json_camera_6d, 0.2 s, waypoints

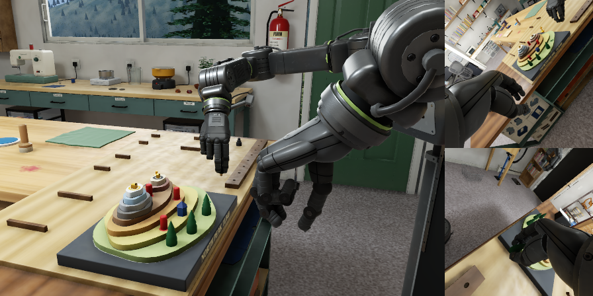R -1 40 810, 0 95 31, -2 31 -95, 12, tips 12 26 105, 20 50 106, 5 51 105, -8 34 51, -18 34 47. L 73 73 385, -1 96 29, 86 16 -49, 15, tips 13 -25 105, 20 -54 105, 6 -53 106, -8 -34 56, -18 -33 50. Base. Camera 366, 1 -96 -30
{"right": {"position": [-0.001, 0.040, 0.810], "rotation": [1.000, 0.005, -0.022, -0.023, 0.306, -0.952], "gripper": 0.012, "thumb": [0.012, 0.026, 0.105], "index": [0.020, 0.050, 0.106], "middle": [0.005, 0.051, 0.105], "ring": [-0.008, 0.034, 0.051], "little": [-0.018, 0.034, 0.047]}, "left": {"position": [0.073, 0.073, 0.385], "rotation": [0.510, -0.250, 0.823, 0.860, 0.156, -0.485], "gripper": 0.015, "thumb": [0.013, -0.025, 0.105], "index": [0.020, -0.054, 0.105], "middle": [0.006, -0.053, 0.106], "ring": [-0.008, -0.034, 0.056], "little": [-0.018, -0.033, 0.050]}, "base": [0.000, 0.000, 0.000]}

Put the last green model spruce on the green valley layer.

{"right": {"position": [-0.020, 0.060, 0.753], "rotation": [1.000, 0.015, -0.022, -0.025, 0.300, -0.953], "gripper": 0.000, "thumb": [0.013, 0.031, 0.103], "index": [0.020, 0.047, 0.105], "middle": [0.005, 0.049, 0.105], "ring": [-0.008, 0.034, 0.051], "little": [-0.018, 0.034, 0.047]}, "left": {"position": [0.073, 0.073, 0.385], "rotation": [0.510, -0.250, 0.823, 0.860, 0.157, -0.485], "gripper": 0.015, "thumb": [0.013, -0.025, 0.105], "index": [0.019, -0.053, 0.105], "middle": [0.006, -0.053, 0.106], "ring": [-0.008, -0.034, 0.056], "little": [-0.018, -0.033, 0.049]}, "base": [0.000, 0.000, 0.000]}
